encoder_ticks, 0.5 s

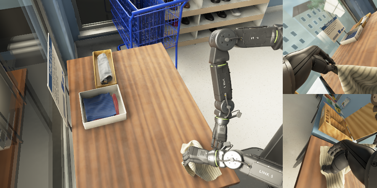R joints 98 13 -147 106 -6 -17 110, 425 -3 903, 1 2 -100, 42 91 2, 40, tips 13 13 104, 18 65 106, 3 65 105, -11 66 102, -23 68 91. L joints 70 39 -92 88 27 -21 54, 637 74 1013, 35 -24 -91, -74 52 -43, 0, tips 11 -32 105, 20 -40 105, 2 -40 106, -11 -38 102, -24 -40 92. Torso joints 842. Base. Camera 902 474 1906, -14 -66 -74, -97 24 -3
3160,2201,381,3255,1975,1849,3295,40,13,13,104,18,65,106,3,65,105,-11,66,102,-23,68,91,2848,2488,1000,3054,2350,1812,2664,0,11,-32,105,20,-40,105,2,-40,106,-11,-38,102,-24,-40,92,842,0,0,2048

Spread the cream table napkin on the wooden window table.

3154,2185,386,3257,2029,1800,3300,39,12,13,105,18,65,106,3,65,105,-11,66,102,-23,67,92,2852,2483,986,3036,2360,1837,2654,0,15,-51,97,17,-31,100,4,-32,102,-11,-38,102,-24,-40,92,842,0,0,2048
